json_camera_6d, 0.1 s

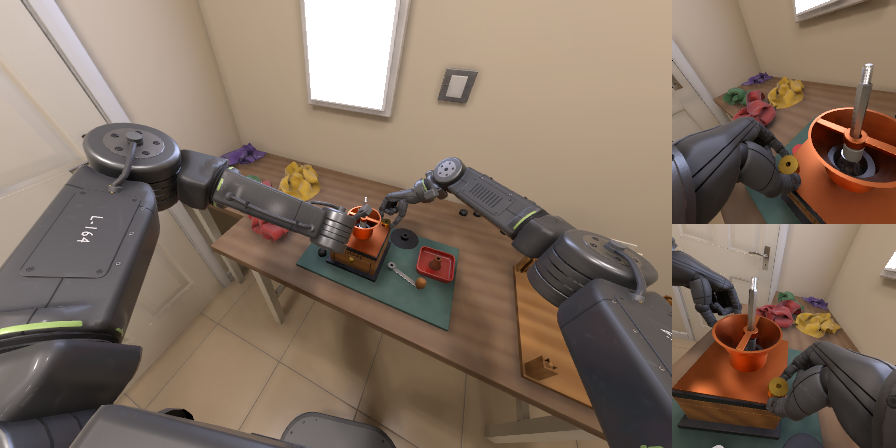R 146 -7 641, -30 86 41, -73 -48 49, 12, tips 13 22 105, 13 57 106, 5 36 62, -9 34 55, -18 32 50. L 3 26 602, 34 44 83, 63 55 -55, 13, tips 13 -22 104, 13 -58 105, 5 -36 62, -9 -34 55, -18 -33 50. Base. Camera 574, 0 -71 -70
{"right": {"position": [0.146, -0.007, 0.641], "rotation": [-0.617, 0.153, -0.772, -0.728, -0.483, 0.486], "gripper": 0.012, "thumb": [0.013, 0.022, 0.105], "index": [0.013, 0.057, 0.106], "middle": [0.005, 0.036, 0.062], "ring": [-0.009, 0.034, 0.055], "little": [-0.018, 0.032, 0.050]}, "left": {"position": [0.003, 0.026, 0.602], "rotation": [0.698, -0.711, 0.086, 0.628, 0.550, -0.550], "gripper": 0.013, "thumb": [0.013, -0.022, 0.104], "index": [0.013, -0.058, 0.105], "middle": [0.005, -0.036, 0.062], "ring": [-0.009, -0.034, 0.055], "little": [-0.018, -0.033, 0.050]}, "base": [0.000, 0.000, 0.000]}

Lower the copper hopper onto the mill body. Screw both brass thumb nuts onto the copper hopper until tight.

{"right": {"position": [0.145, -0.007, 0.640], "rotation": [-0.611, 0.159, -0.776, -0.735, -0.478, 0.481], "gripper": 0.000, "thumb": [0.013, 0.028, 0.103], "index": [0.014, 0.048, 0.104], "middle": [0.005, 0.036, 0.061], "ring": [-0.009, 0.034, 0.054], "little": [-0.018, 0.033, 0.049]}, "left": {"position": [0.003, 0.027, 0.603], "rotation": [0.694, -0.714, 0.099, 0.638, 0.544, -0.545], "gripper": 0.012, "thumb": [0.013, -0.021, 0.104], "index": [0.013, -0.054, 0.105], "middle": [0.005, -0.037, 0.063], "ring": [-0.009, -0.034, 0.055], "little": [-0.018, -0.033, 0.050]}, "base": [0.000, 0.000, 0.000]}
